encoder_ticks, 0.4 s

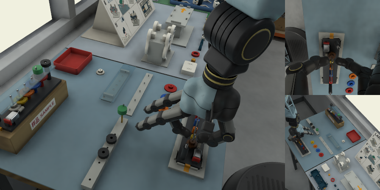R joints -16 38 7 127 -22 14 46, 540 190 50, 4 0 -100, 100 -6 4, 14, tips 0 -20 158, 30 125 157, 0 17 160, -30 124 157. Torso joints 530. Camera 595 589 502, 15 -74 -66, -96 -26 8
1867,2479,2130,3490,1797,2210,2574,14,0,-20,158,30,125,157,0,17,160,-30,124,157,530

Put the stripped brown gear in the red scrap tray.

1854,2497,2115,3488,1793,2191,2580,14,0,-20,158,30,124,157,0,17,160,-30,125,157,530
